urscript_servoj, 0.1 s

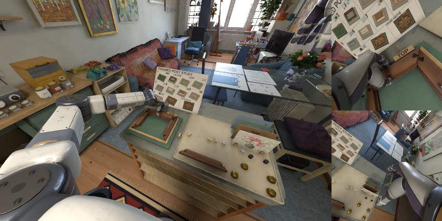R joints 126 30 -81 74 -93 97 -136, 591 -161 543, 0 0 -100, 100 0 0, 96, tips 15 -12 123, 21 106 124, 4 106 125, -13 107 122, -28 104 102. L joints 74 54 -89 87 55 -48 46, 652 322 54, 0 0 -100, -100 -1 0, 30, tips 15 -24 124, 24 -69 125, 6 -69 125, -10 -43 56, -22 -42 51. Torso joints 721. Base. Head 25 41. Camera 126 35 600, 68 32 -66, 42 -91 0
servoj([2.1917, 0.5312, -1.4223, 1.2952, -1.6287, 1.6954, -2.3813]) # right
rq_move(0) # right
set_thumb([0.015, -0.012, 0.123]) # right
set_index([0.021, 0.106, 0.124]) # right
set_middle([0.004, 0.106, 0.125]) # right
set_ring([-0.013, 0.107, 0.122]) # right
set_little([-0.028, 0.104, 0.102]) # right
servoj([1.2941, 0.9494, -1.5579, 1.5114, 0.9628, -0.8455, 0.8046]) # left
rq_move(176) # left
set_thumb([0.015, -0.024, 0.124]) # left
set_index([0.024, -0.069, 0.125]) # left
set_middle([0.006, -0.069, 0.125]) # left
set_ring([-0.010, -0.043, 0.056]) # left
set_little([-0.022, -0.042, 0.051]) # left
set_torso([0.721])
set_base([0.000, 0.000, 0.0000])
set_head([0.4332, 0.7200])

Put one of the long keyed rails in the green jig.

servoj([2.1932, 0.5308, -1.4217, 1.2947, -1.6278, 1.6968, -2.3822]) # right
servoj([1.2794, 0.9504, -1.5585, 1.5125, 0.9471, -0.8342, 0.8157]) # left
rq_move(216) # left
set_thumb([0.016, -0.046, 0.118]) # left
set_index([0.023, -0.058, 0.122]) # left
set_middle([0.005, -0.057, 0.121]) # left
set_ring([-0.011, -0.042, 0.056]) # left
set_little([-0.021, -0.041, 0.052]) # left
